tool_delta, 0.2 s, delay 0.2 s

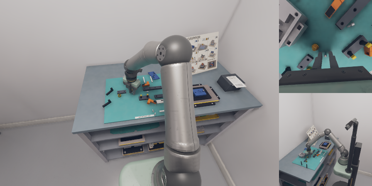R -51 628 560, -1 100 0, 83 0 -55, 20. Base. Head -9 49. Camera 660, 0 75 66, 100 0 0

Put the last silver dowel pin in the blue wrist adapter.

R500500495500500500480 B500500500 E499500
